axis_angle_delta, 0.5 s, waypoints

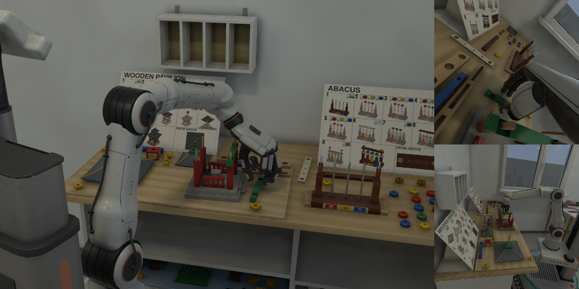R 625 -109 53, 0 1 -100, 27 -96 -1, 28, tips 21 42 176, 33 91 178, 9 91 178, -14 57 94, -30 56 84. Base. Camera -636 -694 751, 79 46 -39, 51 -86 1

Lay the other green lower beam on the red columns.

position: 0.0 0.0 -2.2; rotation: -0.48 -0.47 0.74 0.4; gripper: 1.8; thumb: 0.0 0.4 0.0; index: 0.0 -0.4 0.0; middle: 0.0 -0.7 -0.1; ring: 0.0 0.0 0.0; little: 0.0 0.0 0.0
base: 0.0 0.0 0.0
